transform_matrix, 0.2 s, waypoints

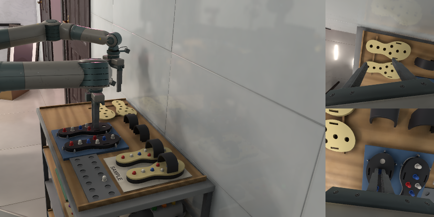R 572 -78 52, -1 0 -100, -1 -100 0, 12. L 746 180 135, 0 0 -100, 32 -95 0, 90. Base. Camera 173 -1457 726, 44 81 -38, 89 -45 7
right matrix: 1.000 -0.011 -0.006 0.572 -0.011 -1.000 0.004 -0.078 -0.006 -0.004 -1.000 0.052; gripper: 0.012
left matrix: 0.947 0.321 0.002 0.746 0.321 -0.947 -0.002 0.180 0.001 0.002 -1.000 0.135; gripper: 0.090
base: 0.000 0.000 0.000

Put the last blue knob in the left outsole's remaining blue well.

right matrix: 1.000 -0.011 0.000 0.572 -0.011 -1.000 0.002 -0.078 0.000 -0.002 -1.000 0.052; gripper: 0.028
left matrix: 0.947 0.321 0.002 0.746 0.321 -0.947 -0.001 0.181 0.002 0.001 -1.000 0.135
